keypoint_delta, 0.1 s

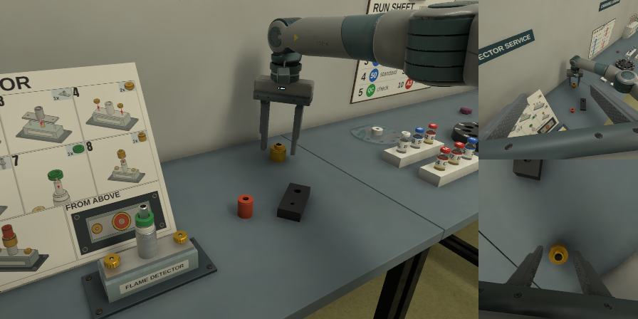R 107 367 782, 0 100 0, -95 0 31, 62. L -96 -188 320, 13 55 82, 99 -5 -12, 128. Camera 402, 1 46 89, 100 -3 0

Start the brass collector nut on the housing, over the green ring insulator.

R500511501500499499500499499 L500500500500500500500500500
